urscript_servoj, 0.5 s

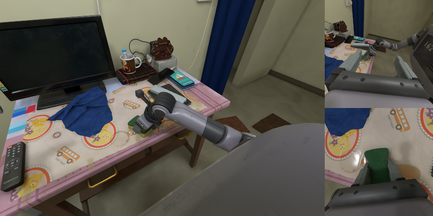R joints 28 29 -34 110 -149 82 18, 504 -167 22, 52 22 -83, 40 -92 0, 49. L joints 40 47 -20 116 120 -65 142, 397 121 302, 5 -98 -19, -100 -6 2, 94. Torso joints 299. Camera 129 -43 469, 63 -39 -67, -52 -85 0
servoj([0.4884, 0.5013, -0.5859, 1.9134, -2.5964, 1.4253, 0.3063]) # right
rq_move(122) # right
servoj([0.7054, 0.8210, -0.3424, 2.0196, 2.1002, -1.1258, 2.4773]) # left
rq_move(0) # left
set_torso([0.299])

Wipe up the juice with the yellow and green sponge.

servoj([0.3909, 0.5799, -0.4482, 1.9469, -2.6971, 1.4650, 0.4963]) # right
rq_move(127) # right
servoj([0.7036, 0.8206, -0.3433, 2.0193, 2.0992, -1.1253, 2.4756]) # left
set_torso([0.300])
